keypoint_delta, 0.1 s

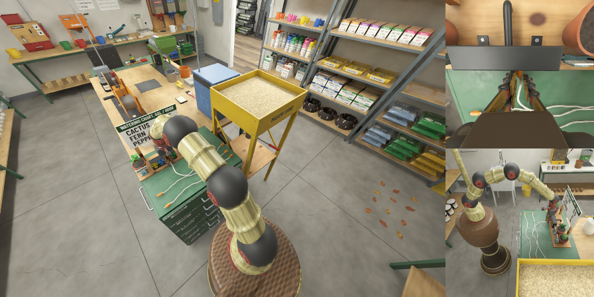R -360 854 605, 1 100 -1, 74 0 67, 16. Base. Camera 906, 0 76 65, 100 0 0

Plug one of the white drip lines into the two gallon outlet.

R506484498485501489515500513 B500500500
